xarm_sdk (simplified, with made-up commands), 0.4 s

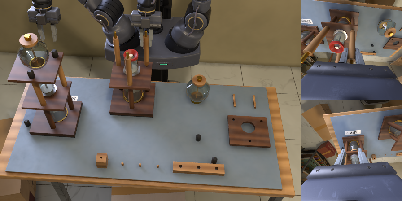R 314 -399 319, 26 0 -97, 0 100 0, 38. L 331 -9 331, 34 0 -94, 0 100 0, 21. Base. Camera 1317 86 1280, -60 -5 -80, -7 100 0
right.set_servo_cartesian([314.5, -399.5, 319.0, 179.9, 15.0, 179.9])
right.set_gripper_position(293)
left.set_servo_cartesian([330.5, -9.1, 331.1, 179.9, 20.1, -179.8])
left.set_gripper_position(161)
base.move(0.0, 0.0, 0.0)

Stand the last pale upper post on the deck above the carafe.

right.set_servo_cartesian([314.6, -399.3, 319.0, 179.9, 14.9, 179.9])
left.set_servo_cartesian([330.6, -9.6, 317.4, 179.9, 20.1, -179.8])
left.set_gripper_position(2)
base.move(-0.1, -0.1, 0.0)
